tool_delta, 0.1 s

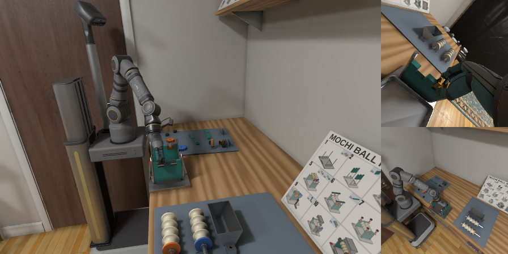R -142 451 791, 3 100 -2, 17 -2 -99, 13, tips 12 27 104, 20 52 105, 5 53 105. Base. Camera 1391, -2 37 93, 100 5 0

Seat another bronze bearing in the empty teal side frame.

R499499502500500500487t503516495i498491498m500492497 B500500500
